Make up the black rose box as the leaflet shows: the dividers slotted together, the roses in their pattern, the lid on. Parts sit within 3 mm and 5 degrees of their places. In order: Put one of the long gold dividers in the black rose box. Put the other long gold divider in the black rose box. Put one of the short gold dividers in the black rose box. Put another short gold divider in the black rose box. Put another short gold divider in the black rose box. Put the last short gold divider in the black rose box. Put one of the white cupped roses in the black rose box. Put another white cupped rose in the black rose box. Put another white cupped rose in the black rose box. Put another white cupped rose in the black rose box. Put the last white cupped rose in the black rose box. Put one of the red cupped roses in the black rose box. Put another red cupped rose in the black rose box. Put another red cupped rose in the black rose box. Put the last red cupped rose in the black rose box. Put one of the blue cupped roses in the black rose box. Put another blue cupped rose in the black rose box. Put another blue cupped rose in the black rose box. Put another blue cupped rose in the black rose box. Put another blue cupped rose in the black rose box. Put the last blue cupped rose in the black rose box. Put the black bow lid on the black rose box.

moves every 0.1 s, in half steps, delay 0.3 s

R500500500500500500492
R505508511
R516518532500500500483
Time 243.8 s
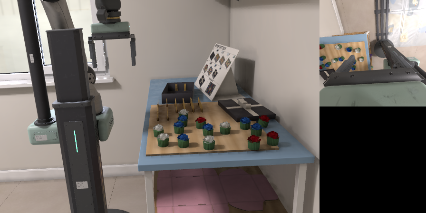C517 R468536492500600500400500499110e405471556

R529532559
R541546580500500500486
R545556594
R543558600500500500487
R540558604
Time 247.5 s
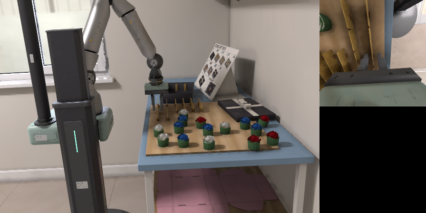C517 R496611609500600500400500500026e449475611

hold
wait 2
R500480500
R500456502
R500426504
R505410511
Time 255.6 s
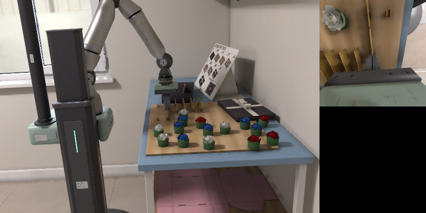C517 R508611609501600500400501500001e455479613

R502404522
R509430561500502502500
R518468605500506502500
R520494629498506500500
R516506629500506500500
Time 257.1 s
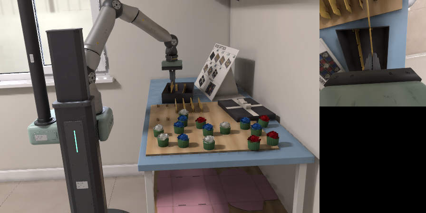C517 R518596678500600499401500512001e449492642

R502500502
hold
hold
R500512498
R500526498500500498500
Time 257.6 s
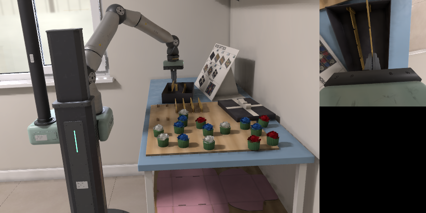C517 R520597689500600500401500514001e451498647

R500532498
R500532500
R500534500
R500536500
R500538500
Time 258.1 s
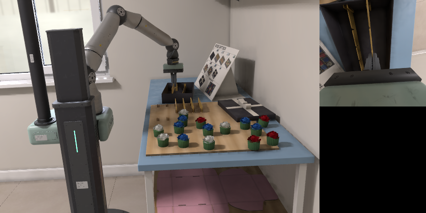C517 R520602688501600500401501514001e452499648

R500538500
R500524500
hold
hold
R500500500
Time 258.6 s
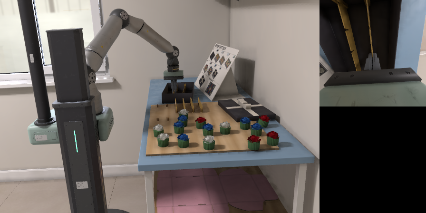C517 R520612689501600500401501514001e454503651

hold
hold
hold
R500500500500500500515
hold
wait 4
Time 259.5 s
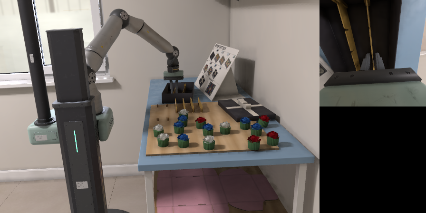C517 R520612689501600500401501514016e454503651

R500478500
R500452496
R500426480500498500500
R501418456500496500505
R499444418500496500500
R500480389500494502504
R499500377500492502500
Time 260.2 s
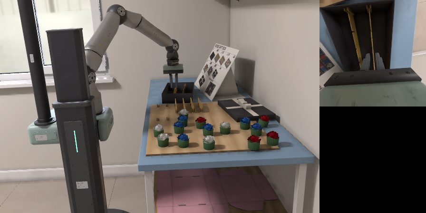C517 R520600686501600500401501513016e452498647

R499506377500492500500
R498510375498492500500e501470452
R500512377498492500500e505476455
R499514379500494500500e509480453
R499516381500494500500
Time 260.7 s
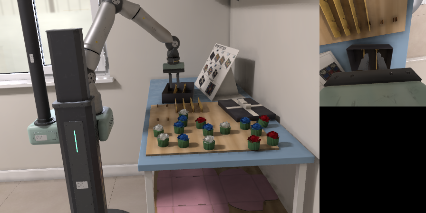C517 R520596655501600500400501506025e451485631

R499514403498494500500
R498510430498496502500
R498506464
R501502488
hold
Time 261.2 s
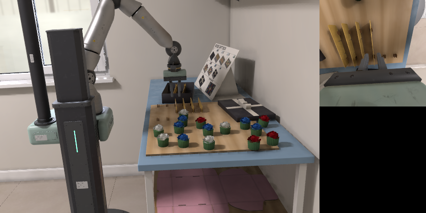C517 R519600625500600500400500500025e453479618

hold
R500522500
R500544500
R500550500500500498500
R500542500
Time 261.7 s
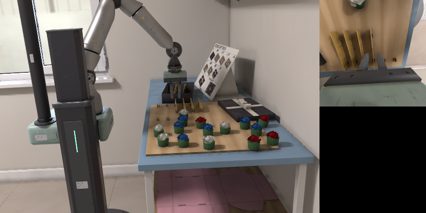C517 R519601622500600500400500500025e454479617

R500524500
hold
R500500500
R500500500500500500476
hold
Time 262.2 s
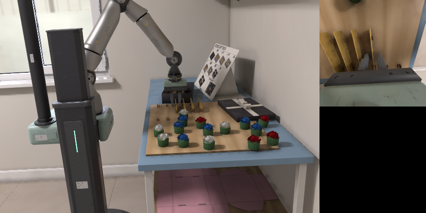C517 R519611622500600500400500500025e460483620

hold
hold
hold
hold
R500478500
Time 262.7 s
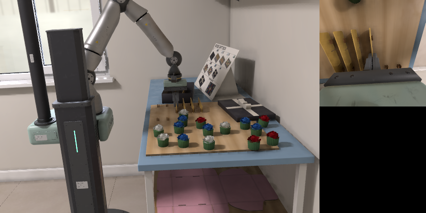C517 R519611622500600500400500500001e460484620

R500450502
R501420506500502500500
R502404518500510500500
R506428558500534500500
R511466597500556502500
R515494617500566502500e496532575
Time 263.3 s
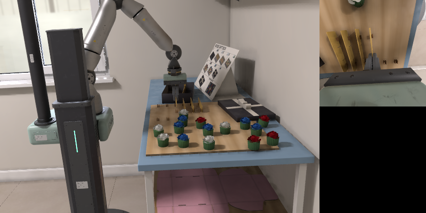C517 R519601622501600500400501501001e454479617

R513504617500568500500
R513508619500566500500
R515510617500568500500
R513510617500568500500
R513512619502568500500
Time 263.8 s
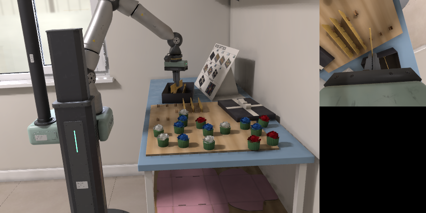C517 R522591647500600500412500548001e448483629

R513512619502568498500
R515512617500568498500
R513514615502566500500
R514516609502564500500
R512512591502554500500e515572543
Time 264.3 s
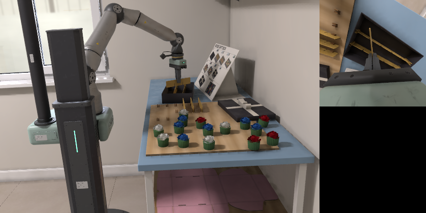C517 R526594679500600499459500591001e449498649

R509508567502540500500
R506504536502522500500
R503502512
hold
hold
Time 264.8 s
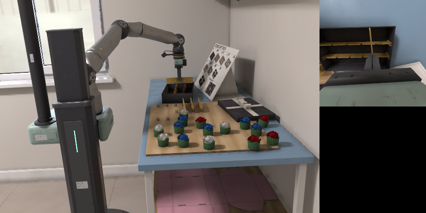C517 R529597706500600500510500599001e453518662

hold
R500512500
R500526500
R502532500
R500532500
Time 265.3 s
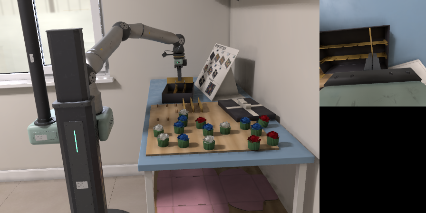C517 R529597708500600500514500599001e454519662

R500534500
R500536500
R500538500
R500536500
R500522500
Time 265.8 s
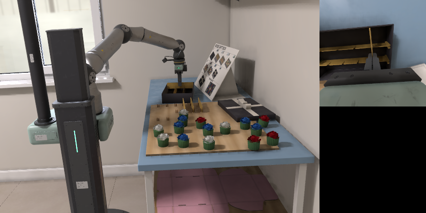C517 R529606708500600500514500599001e454522663

R500508500
hold
hold
R500500500
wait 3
R500500500500500500515
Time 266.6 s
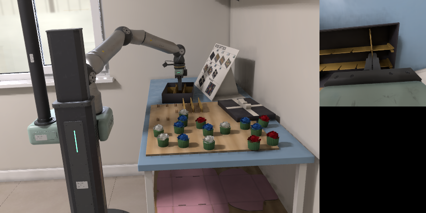C517 R529612708500600500514500599001e455525664

hold
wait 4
R500476500
R500448496500504500500
R499422474500514500500
R500418446500526500505
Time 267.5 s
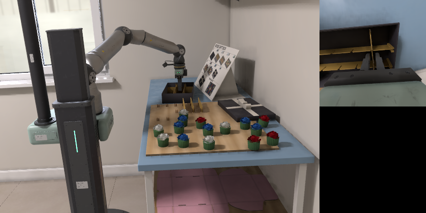C517 R529612708500600500514500599016e455525664

R500446409500542500500
R501482383498556500500e471448477
R500500371498562500500e476458481
R500504369500562500504e483462478
R501506367500562500500e492468479
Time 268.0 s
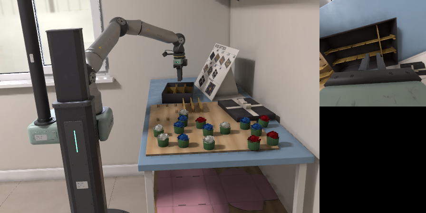C517 R529595696500600501533499594021e450511659

R502508369500562500500
R500510371498562500500
R500512369498562500500
R500514371500560500500
R500512375500558500500e525498485
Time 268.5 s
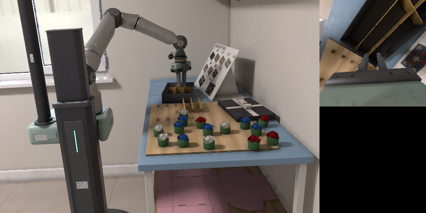C517 R529596660500600501580499560025e447501653

R501510397500548500500e523506493
R500510426498536500500e521506494
R500506460498520500500
R500502486
hold
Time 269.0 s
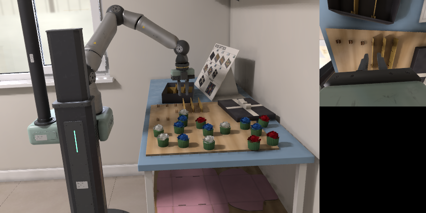C517 R529600627501600501600499509025e452499648

hold
hold
R500522500
R500542500500500502500
R500548500
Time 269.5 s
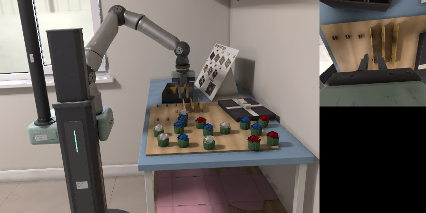C517 R529600621501600500600499500025e453499647

R500542500502500500500
R500526500
hold
hold
R500500500500500500475
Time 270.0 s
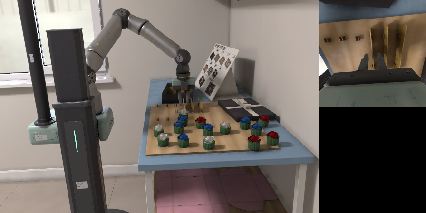C517 R529610621500600501600500501025e458503648

R500500500
hold
hold
hold
hold
